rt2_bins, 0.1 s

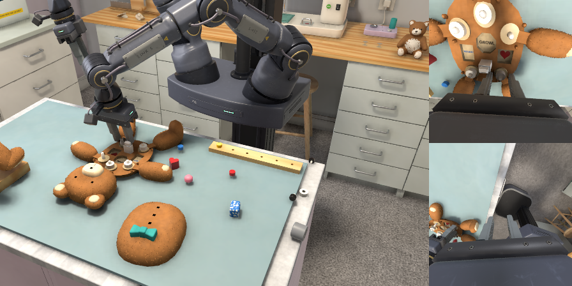R 381 -357 185, -12 23 -97, -87 -50 0, 28. L 515 -89 51, -21 -2 -98, 13 -99 0, 35. Base. Camera 1127 583 625, -71 -43 -56, -52 85 0

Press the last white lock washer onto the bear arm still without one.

0 128 128 128 128 128 128 189 128 130 140 128 128 128 175 128 128 128
